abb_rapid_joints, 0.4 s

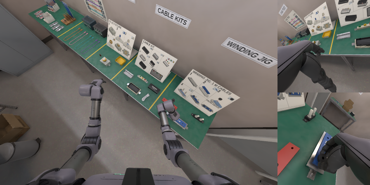R joints 7 -5 60 -32 -93 137, 341 -328 47, 1 0 -100, -64 -77 0, 21, tips 14 27 124, 22 64 125, 5 63 125, -12 43 55, -28 40 51. L joints 10 8 97 7 -69 1, 537 316 236, 0 0 -100, -100 0 0, 96, tips 15 12 123, 26 -105 124, 5 -106 125, -16 -106 122, -40 -102 103. Torso joints 680. Base. Camera 216 1 968, 36 1 -93, 2 -100 0
T_ROB_R: MoveAbsJ [6.6,-4.5,60.1,-31.7,-92.7,137.2], vmax, fine, tool0;
T_ROB_R: g_MoveTo 21.5;
T_ROB_R: Set_thumb [13.9,27.1,123.9];
T_ROB_R: Set_index [21.9,63.7,125.4];
T_ROB_R: Set_middle [5.0,63.4,124.8];
T_ROB_R: Set_ring [-11.8,42.9,55.4];
T_ROB_R: Set_little [-27.8,40.4,50.9];
T_ROB_L: MoveAbsJ [9.6,7.6,96.9,7.2,-69.4,1.0], vmax, fine, tool0;
T_ROB_L: g_MoveTo 96.0;
T_ROB_L: Set_thumb [15.0,12.0,123.1];
T_ROB_L: Set_index [25.9,-105.4,124.4];
T_ROB_L: Set_middle [5.0,-106.2,125.3];
T_ROB_L: Set_ring [-16.1,-106.3,121.7];
T_ROB_L: Set_little [-39.7,-102.0,103.2];
Set_torso [680.4];
Set_base [0.0,0.0,0.0];

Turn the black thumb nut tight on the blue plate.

T_ROB_R: MoveAbsJ [9.1,-3.8,57.5,-28.4,-95.2,141.6], vmax, fine, tool0;
T_ROB_R: g_MoveTo 6.4;
T_ROB_R: Set_thumb [17.7,43.7,119.2];
T_ROB_R: Set_index [21.0,54.1,122.5];
T_ROB_R: Set_middle [5.0,56.5,121.8];
T_ROB_R: Set_ring [-11.7,43.0,55.4];
T_ROB_R: Set_little [-27.6,40.5,50.9];
T_ROB_L: MoveAbsJ [9.7,7.6,96.9,7.2,-69.5,1.0], vmax, fine, tool0;
Set_base [0.0,-0.2,0.0];
